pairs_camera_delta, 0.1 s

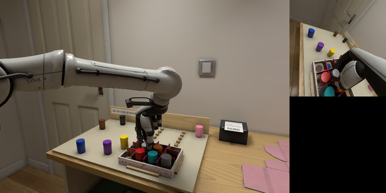R 6 184 692, 3 97 22, -33 -20 92, 27, tips 21 41 177, 34 90 178, 8 88 178, -15 61 80, -31 59 72. Base. Camera 410, -2 -98 -22

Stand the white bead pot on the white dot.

position x=+0 y=+2 z=+0 rotation rx=-0.1 ry=+0.0 rz=+0.0 grip=+4 thumb thumb_x=+0 thumb_y=-2 thumb_z=+0 index index_x=+0 index_y=+4 index_z=+0 middle middle_x=+0 middle_y=+3 middle_z=+0 ring ring_x=+0 ring_y=+0 ring_z=+0 little little_x=+1 little_y=+0 little_z=+0
